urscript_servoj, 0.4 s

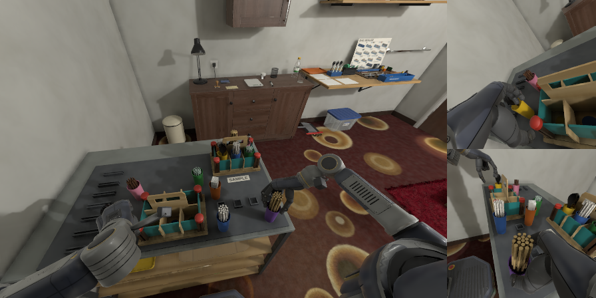R joints 81 63 -92 92 108 -78 -35, 376 -243 97, -39 32 -87, 64 77 0, 42, tips 15 18 124, 24 74 126, 7 75 125, -10 43 56, -22 42 51. L joints 62 55 -105 140 2 -115 86, 372 228 158, 20 13 -97, -84 -48 -24, 62, tips 15 -9 124, 24 -86 125, 6 -86 125, -10 -40 66, -21 -39 60. Torso joints 599. Base. Camera 115 -14 647, 73 -12 -67, -16 -99 0
servoj([1.4222, 1.1014, -1.5975, 1.6009, 1.8850, -1.3535, -0.6054]) # right
rq_move(144) # right
set_thumb([0.015, 0.018, 0.124]) # right
set_index([0.024, 0.074, 0.126]) # right
set_middle([0.007, 0.075, 0.125]) # right
set_ring([-0.010, 0.043, 0.056]) # right
set_little([-0.022, 0.042, 0.051]) # right
servoj([1.0806, 0.9674, -1.8405, 2.4430, 0.0312, -1.9995, 1.5068]) # left
rq_move(90) # left
set_thumb([0.015, -0.009, 0.124]) # left
set_index([0.024, -0.086, 0.125]) # left
set_middle([0.006, -0.086, 0.125]) # left
set_ring([-0.010, -0.040, 0.066]) # left
set_little([-0.021, -0.039, 0.060]) # left
set_torso([0.599])
set_base([0.000, 0.000, 0.0000])

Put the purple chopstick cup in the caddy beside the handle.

servoj([1.4085, 1.1991, -1.5002, 1.6646, 1.9683, -1.4063, -0.5003]) # right
rq_move(183) # right
set_thumb([0.017, 0.030, 0.122]) # right
set_index([0.023, 0.067, 0.125]) # right
set_middle([0.006, 0.069, 0.123]) # right
set_ring([-0.010, 0.044, 0.055]) # right
set_little([-0.021, 0.042, 0.051]) # right
servoj([1.2088, 1.0010, -1.7521, 2.3901, 0.2012, -1.6907, 1.2550]) # left
set_middle([0.006, -0.085, 0.125]) # left
set_ring([-0.010, -0.040, 0.067]) # left
set_torso([0.600])
set_base([0.000, 0.000, -0.0005])
